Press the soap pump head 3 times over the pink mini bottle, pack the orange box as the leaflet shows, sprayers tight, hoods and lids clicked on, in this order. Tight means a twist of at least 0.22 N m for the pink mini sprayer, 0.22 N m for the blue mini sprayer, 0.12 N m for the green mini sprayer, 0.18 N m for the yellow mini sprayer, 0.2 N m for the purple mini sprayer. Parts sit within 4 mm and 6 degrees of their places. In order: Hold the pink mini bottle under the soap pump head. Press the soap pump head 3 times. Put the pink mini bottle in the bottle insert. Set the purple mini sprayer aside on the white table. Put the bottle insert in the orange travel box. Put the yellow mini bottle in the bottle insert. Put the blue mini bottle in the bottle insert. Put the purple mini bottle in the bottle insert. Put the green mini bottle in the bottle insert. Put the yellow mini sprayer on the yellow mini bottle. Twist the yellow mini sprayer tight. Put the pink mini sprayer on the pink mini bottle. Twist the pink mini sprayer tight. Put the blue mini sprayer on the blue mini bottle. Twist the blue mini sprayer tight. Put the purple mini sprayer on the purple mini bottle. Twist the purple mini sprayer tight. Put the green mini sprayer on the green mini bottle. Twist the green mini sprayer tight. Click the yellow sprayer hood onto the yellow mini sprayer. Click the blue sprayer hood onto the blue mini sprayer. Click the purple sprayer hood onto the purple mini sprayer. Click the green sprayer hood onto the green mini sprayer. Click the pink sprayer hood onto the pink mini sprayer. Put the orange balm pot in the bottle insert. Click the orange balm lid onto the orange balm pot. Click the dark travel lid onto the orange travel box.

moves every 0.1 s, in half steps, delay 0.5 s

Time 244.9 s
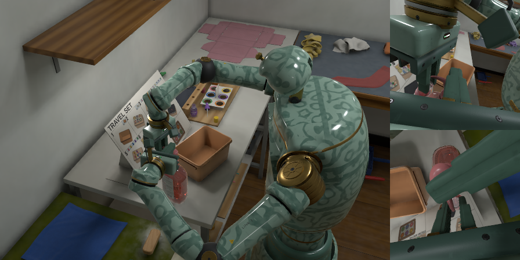C539 R466734504500600500436500423016e505688565 L476718498532518593595500467000e506728395

hold
hold
hold
hold
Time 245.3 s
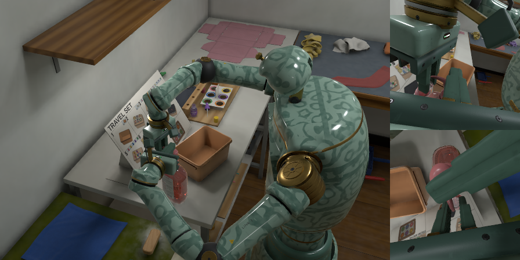C539 R466734504500600500436500423016e505688565 L476718498532518593595500467000e506728395

hold
hold
hold
hold
